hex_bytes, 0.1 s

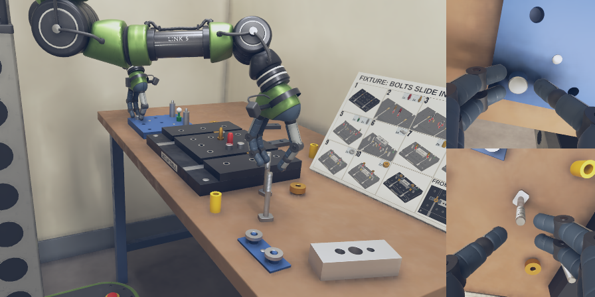R 112 280 745, 0 100 0, -79 0 62, 26, tips 0 -22 146, 12 21 146, -12 21 146. L -283 372 1384, 0 100 -1, 61 -1 -79, 27, tips 0 22 145, 12 -22 147, -12 -22 147. Base. Camera 413, 2 33 94, 100 -5 0

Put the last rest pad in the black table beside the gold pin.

800800800800800800C9D800800800800800800800800800800800800800800800D568007F180380081A8068008177FC800800800
